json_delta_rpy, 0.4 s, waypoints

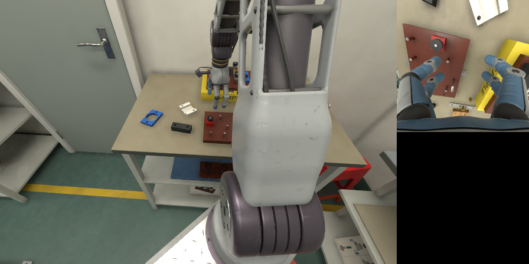R 702 -292 104, 1 -1 -100, 88 -48 1, 82, tips 18 -48 147, 18 49 147, -18 48 147, -18 -48 147. Base. Camera 287 141 543, 53 -42 -74, -63 -78 0

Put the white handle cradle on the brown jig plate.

{"arm": {"position": {"x": 107.9, "y": 73.2, "z": -45.9}, "rotation": {"roll": 0.3, "pitch": 0.1, "yaw": 23.6}, "grip": 0.64, "thumb": {"thumb_x": 0.0, "thumb_y": 0.6, "thumb_z": -0.1}, "index": {"index_x": 0.0, "index_y": -0.4, "index_z": 0.0}, "middle": {"middle_x": 0.0, "middle_y": -0.4, "middle_z": -0.1}, "ring": {"ring_x": 0.0, "ring_y": 0.3, "ring_z": -0.1}}, "base": {"forward": 0.1, "left": 0.1, "turn_left": 0.0}}
